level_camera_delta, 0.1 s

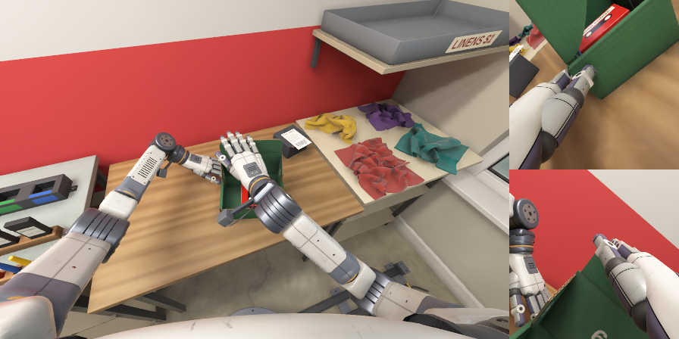R -52 439 366, -26 80 55, -33 -61 72, 30, tips 56 104 74, 27 145 96, 4 153 102, -17 145 97, -40 125 82. L -181 629 467, 14 99 -1, -99 14 0, 29, tips 56 -104 75, 27 -143 97, 5 -153 103, -18 -145 97, -40 -123 85. Base. Camera 1379, 0 76 65, 100 0 0

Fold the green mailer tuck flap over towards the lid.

R499522487505500503501t500500500i499501499m501500499r499500500l500497504 L500500500500500500501t500500500i500499500m500500500r500500500l500500500 B500500500
